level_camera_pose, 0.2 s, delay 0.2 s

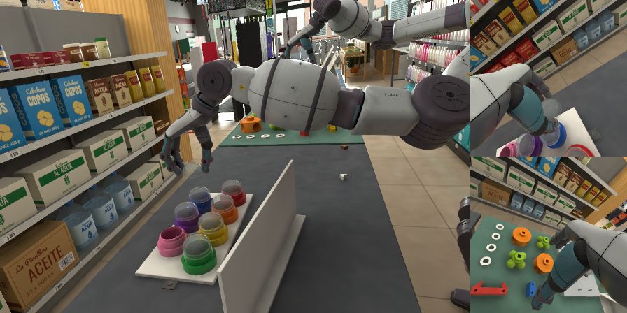R 266 130 1364, 0 100 0, -81 0 59, 119, tips 21 -14 152, 30 130 154, 6 130 155. L -150 292 740, 0 100 0, 96 0 -28, 50, tips 22 -23 153, 30 -93 155, 6 -94 154. Base. Camera 402, -4 35 94, 99 12 0
R567533591500600500419500559119t500500500i500500500m500500500 L463573435500600500596500472050t500500500i500500500m500500500 B500500500

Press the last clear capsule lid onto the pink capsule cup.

L459571408500600500596500472047t500497499i500502500
